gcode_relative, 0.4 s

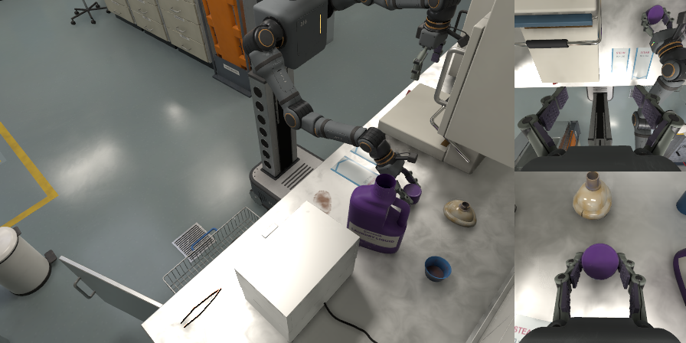R 749 -224 919, 68 12 -72, 18 -98 0, 56. L 608 -18 1218, -1 0 -100, 0 -100 0, 106. Camera 1003 -1028 1926, -53 40 -75, 70 71 -11

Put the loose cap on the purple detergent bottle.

T1 G91 G1 X-1.9 Y-40.9 Z84.5 A-0.4 B2.0 C0.5 S47.1
